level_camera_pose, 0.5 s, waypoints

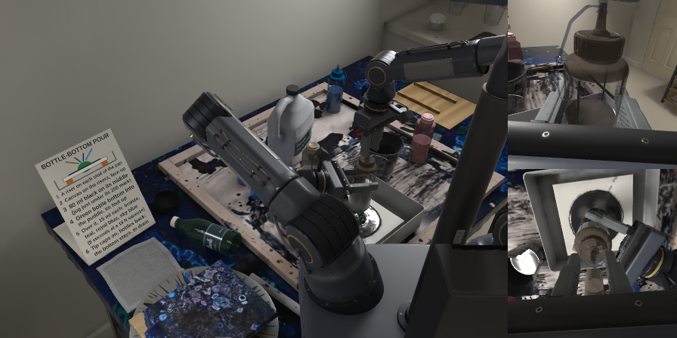R 291 784 1010, 0 100 0, -77 0 -64, 29. L 303 887 1014, 98 9 20, 20 0 -98, 54. Base. Camera 1854, 0 64 76, 100 0 0
R573696503500600500423500436029 L576722503598509520520500402054 B500500500

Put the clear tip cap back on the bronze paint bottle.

R572696503500600500423500436054 L576722503598509520520500402048
